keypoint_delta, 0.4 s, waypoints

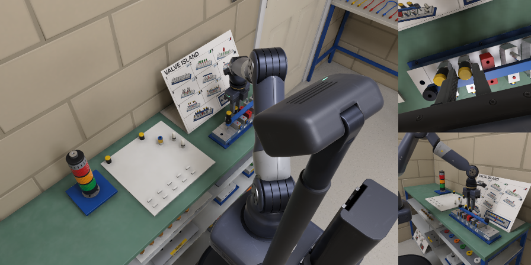R 156 1006 998, 0 100 0, 69 0 72, 27. Base. Camera 1904, 0 76 65, 100 0 0

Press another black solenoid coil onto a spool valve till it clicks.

R473444481494500499501500506 B500500500
